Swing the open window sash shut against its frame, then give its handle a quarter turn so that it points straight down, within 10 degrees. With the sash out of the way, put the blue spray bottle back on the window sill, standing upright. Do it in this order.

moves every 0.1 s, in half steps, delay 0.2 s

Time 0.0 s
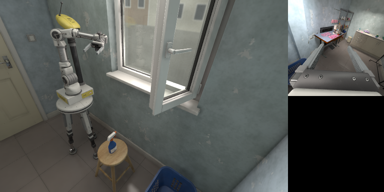C533 R411565481489518402401488509080e334549531

hold
R500496500
R500486500e500486500
R500472500e500472500
R500460500e500460500
R500452500e500458500
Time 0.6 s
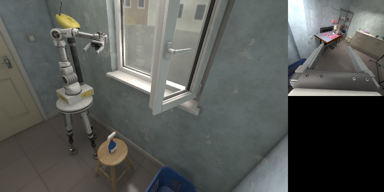C533 R411562481489518402401488509080e334546531

R500446500e500456500
R500452500e500456500
R500456500e500456500
R500458500e500456500
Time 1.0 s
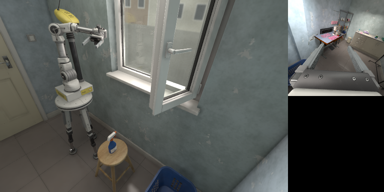C533 R411553481489518402401488509080e334540531

R500458500e500456500
R500458500e500456500
R500454500e500456500
R500456500e500456500
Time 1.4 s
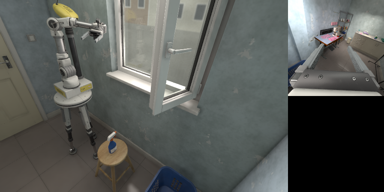C533 R411544481489518402401488509080e334530531

R500458500e500456500
R500458500e500456500
R500456500e500456500
R500462500e500456500
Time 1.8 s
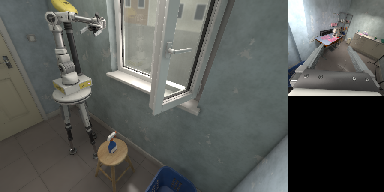C533 R411535481489518402401488509080e334521531

R500474500e500460500
hold
hold
hold
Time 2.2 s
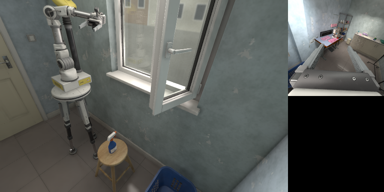C533 R411528481489518402401488509080e334513531

hold
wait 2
R511502494503498499500
R529508485505494498500
R555516472508490497500
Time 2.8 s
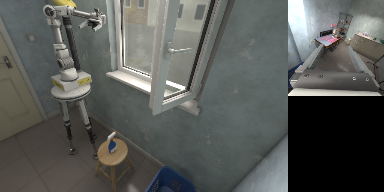C533 R411528481489518402401488509080e334512531

R576522460509486495500
R592528452511482494500
R602532450511480494500
R607532450511480494500
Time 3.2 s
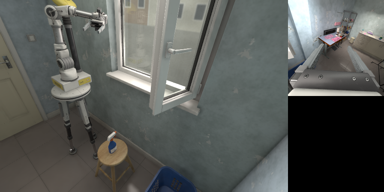C533 R421531476495523403401490503080e339512528

R605534449510480493500
R605536449510480493500
R606536452507480494500
R608536452505478494500
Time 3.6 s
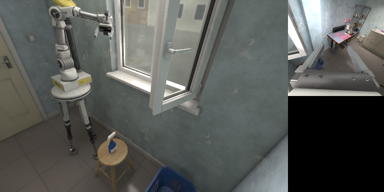C533 R444539464511531406401495487080e354513519

R605538453505478494500
R604538455502478495500
R606540456502478496500
R608540457500478496500
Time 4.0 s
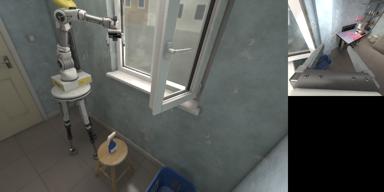C533 R466547454525535410404500473080e367517510

R607540459498476495500
R607542463497474497500e558540454
R607544468495474498500
R601542471494474499500
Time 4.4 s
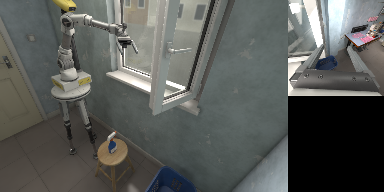C533 R488555445539534415409502459080e380524501

R592538481494476499500
R568528487494480499500
R543518493496486500500
R521508497498492499500
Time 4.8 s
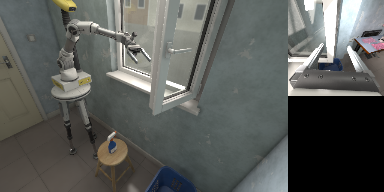C533 R507564439553531421417501445080e390533495

hold
hold
hold
R505502494500500500492
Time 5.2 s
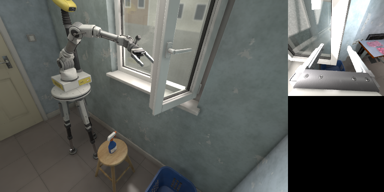C533 R512565439557530423420500440080e391534494

R511504485
R524510471
R534514460
R540518450
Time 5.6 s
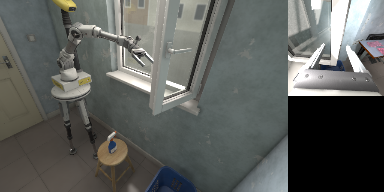C533 R513566437557530423420500440072e393536493

R540518450
R534514459498500499500
R524512471
R514506484
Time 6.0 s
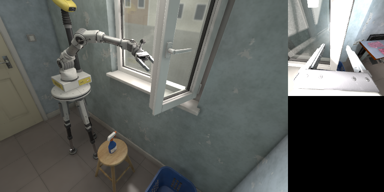C533 R521570427557530423419500441072e401546489

R507504490
R504500495
hold
hold
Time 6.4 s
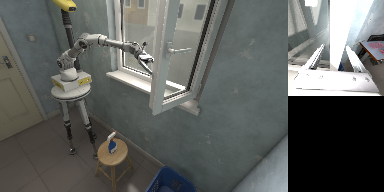C533 R524571424557529423419500441072e403549488

hold
R498500499500500500460
R498500499500500500460
R500500500500500500460
R500500500500500500460
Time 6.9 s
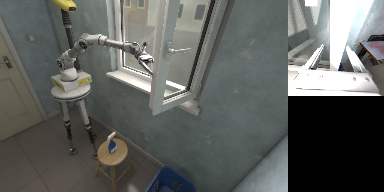C533 R524571423557529423420500441071e404549488

R505500504500498500490
R505500504500498500490
R503500508500500500490
R501500512
R496500523500504500500
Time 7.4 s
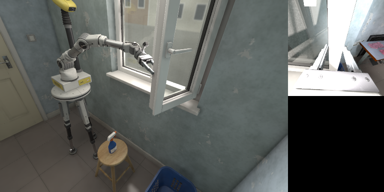C533 R523571423556529423419500441047e403549488

R490500535500508500500
R486500549500512500500e502488521
R484500559500514500500
R486500560500512500500
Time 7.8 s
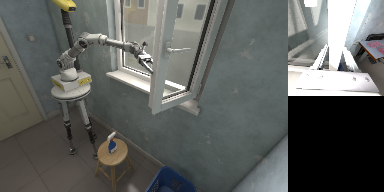C533 R521571427552529420416500445047e404547491

R488500556502510501500
R493500545502506501500
R497500531
R501500518500498500500
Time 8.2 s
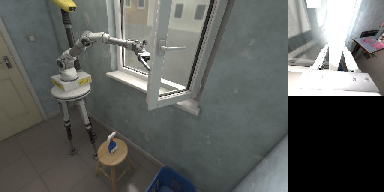C533 R518571437543529414410500456047e406547497

hold
R504500506
hold
hold
